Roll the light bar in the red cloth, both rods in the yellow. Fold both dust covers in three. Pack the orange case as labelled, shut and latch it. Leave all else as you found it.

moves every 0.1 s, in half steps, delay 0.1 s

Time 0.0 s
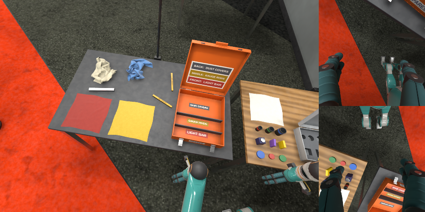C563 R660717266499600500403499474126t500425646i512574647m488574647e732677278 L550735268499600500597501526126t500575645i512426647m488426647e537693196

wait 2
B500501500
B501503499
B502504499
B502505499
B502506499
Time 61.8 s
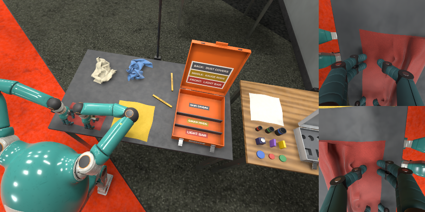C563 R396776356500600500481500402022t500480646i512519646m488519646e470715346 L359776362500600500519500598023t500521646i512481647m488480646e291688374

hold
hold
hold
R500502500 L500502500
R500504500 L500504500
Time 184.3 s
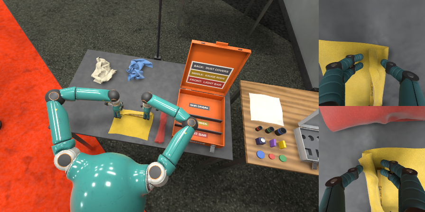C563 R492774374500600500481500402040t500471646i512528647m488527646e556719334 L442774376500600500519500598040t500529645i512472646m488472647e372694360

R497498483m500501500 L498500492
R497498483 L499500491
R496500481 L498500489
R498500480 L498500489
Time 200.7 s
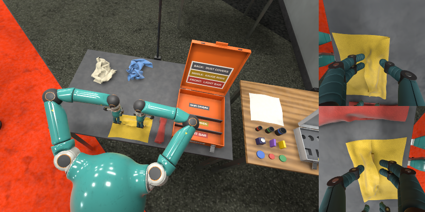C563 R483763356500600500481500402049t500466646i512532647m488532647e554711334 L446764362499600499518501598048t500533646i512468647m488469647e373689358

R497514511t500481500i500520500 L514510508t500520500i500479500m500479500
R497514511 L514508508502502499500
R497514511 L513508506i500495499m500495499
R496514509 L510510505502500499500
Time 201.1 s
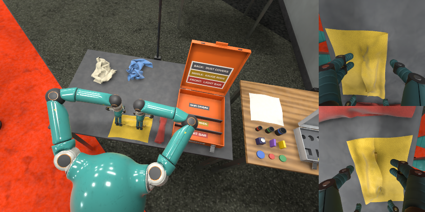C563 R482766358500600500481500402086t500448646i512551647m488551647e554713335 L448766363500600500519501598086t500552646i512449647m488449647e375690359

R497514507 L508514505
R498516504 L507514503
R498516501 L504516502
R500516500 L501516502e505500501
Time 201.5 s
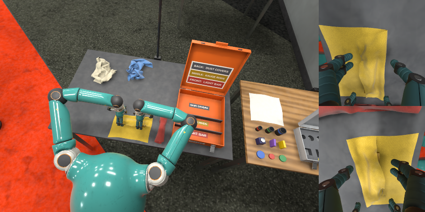C563 R482769359500600500481500402087t500448646i512552647m488551647e553715336 L450769364500600500519500598088t500553646i512448646m488448646e377692361

R500516500 L500516500
R500516500 L503514501
R500518500 L501516502
R501516502e500502500 L501516502
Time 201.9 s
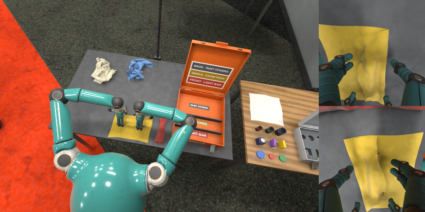C563 R482772359500600500481500402087t500448646i512552647m488551647e553716336 L450772364500600500519500598088t500553646i512448646m488448646e378692361

R500510500 L502510499
hold
R500500500498500501500
L500500500
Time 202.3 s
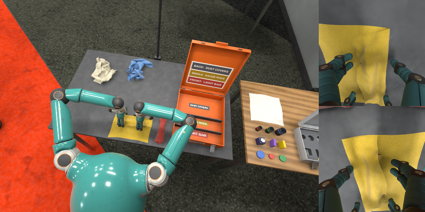C563 R482774359500600500481500402087t500448646i512552647m488551647e553717336 L450774364500600500519500598088t500553646i512448646m488448646e379693361

hold
hold
R500506500 L498504501
R501510502 L499510503
R500510504 L500512504
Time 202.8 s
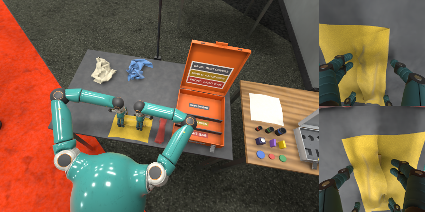C563 R482775359500600500481500402087t500448646i512552647m488551647e553717336 L450774364500600500519500598088t500553646i512448646m488448646e378694362

R500508507502500499500 L500508504
R501506509 L500504507
R502504511 L500504512
R503502512 L502502515
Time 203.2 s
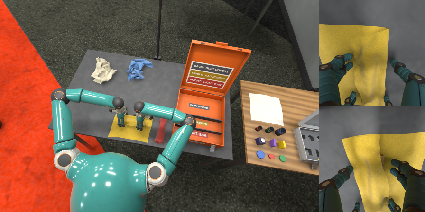C563 R482776361500600500481500402087t500448646i512552647m488551647e553718336 L450776365500600500519500598088t500553646i512448646m488448646e379695362

R503502512 L504502514
R504500514 L504500514
R502500515 L502500515
R502500515 L502500515
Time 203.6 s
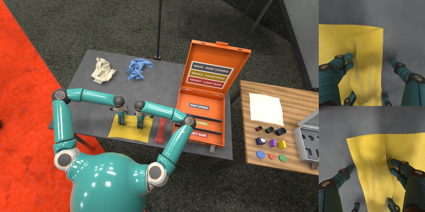C563 R483777364500600500481500402087t500448646i512552647m488551647e552719336 L451776369500600500519500598088t500553646i512448646m488448646e379696363

R502500515 L502500515
R502500515 L502500515
R502500515 L503500517
R502500515 L503500517
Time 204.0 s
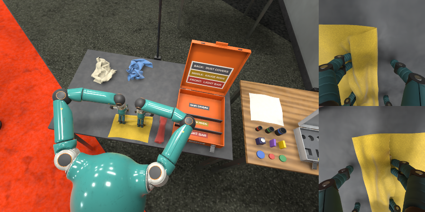C563 R483777367500600500481500402088t500448646i512552647m488552646e552719337 L451776372500600500519500598088t500553646i512448646m488447646e380696363

R502500515 L502500515
R502500515 L502500515
R502500515 L502500515
R504500514 L503500517
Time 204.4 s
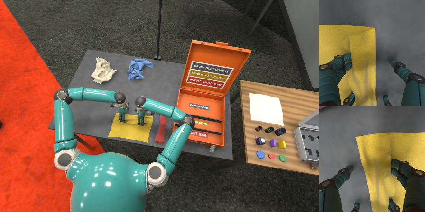C563 R483777370500600500481500402088t500448646i512552647m488552646e551719337 L452776375500600500519500598089t500553646i512448646m488447646e381697363

R504500514 L503500517m500502500
R503500517 L504500514m500502501
R503500517 L502500515
R502500515 L502502515
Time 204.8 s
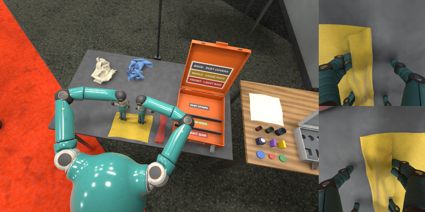C563 R484777373500600500481500402088t500448646i512552647m488552646e550719338 L453776378500600500519500598088t500553646i512448646m488447646e382698364

R502500515 L503502517
R502500515 L503500517
R502500515 L502500515m500502500
R502500515 L502500515
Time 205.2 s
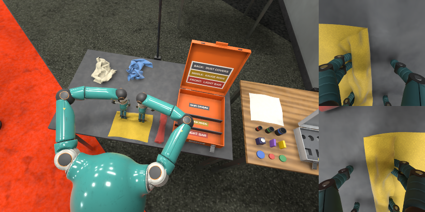C563 R485777376500600500481500402088t500448646i512552647m488552646e549720338 L453776382500600500519500598088t500553646i512448646m488447647e382699364

R502500515 L502500515
hold
Ri500499499
hold
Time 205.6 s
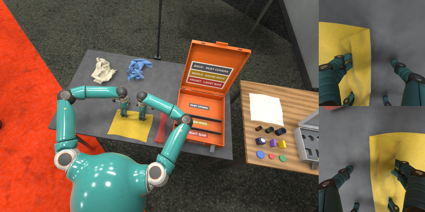C563 R485777379501600501481501402088t500448646i512552647m488552646e548720339 L454776384500600500519500598088t500553646i512448646m488448647e383700365

R501500502
R501500502498500501500 Lm500502499
Re500496500
Le502496499
hold
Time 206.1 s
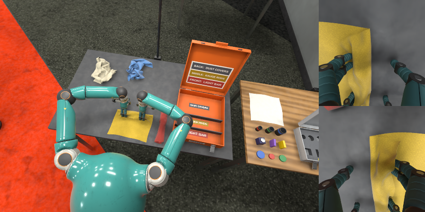C563 R485777379500600500481500402087t500448646i512552646m488552646e548720339 L454776384500600500519500598088t500553646i512448646m488448646e383700365

hold
hold
Ri500500501
Lm500501501
R500498496 L501498497
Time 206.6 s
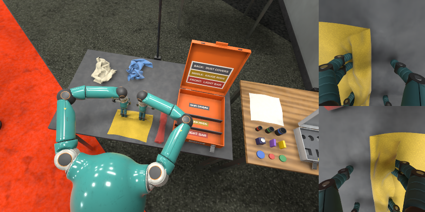C563 R485777379500600500481500402088t500448646i512552646m488552646e548719339 L454776384500600500519500598088t500553646i512448646m488449646e383699364

R497496488 L498496489m500501501
R498494480 L497494483500498500500m500500501
R497492479 L495492480m500499500
R498488480500498500500 L496488481
